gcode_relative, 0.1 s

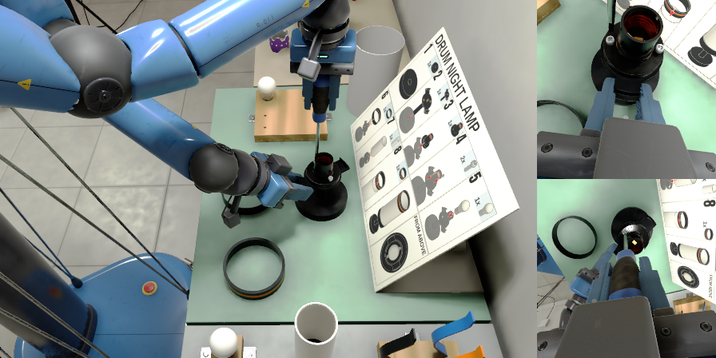R 585 118 1057, 1 2 -100, 99 -11 1, 30. L 550 69 881, 61 36 -71, 51 -86 0, 28. Base. Camera 525 -444 1554, -4 62 -78, 100 1 -5

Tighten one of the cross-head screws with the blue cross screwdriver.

T1 G91 G1 X-0.5 Y-0.3 Z0.9 A0.2 B-0.4 C12.3 S20.2
T2 G91 G1 X0.0 Y0.0 Z0.0 A0.0 B0.0 C0.0 S0.0
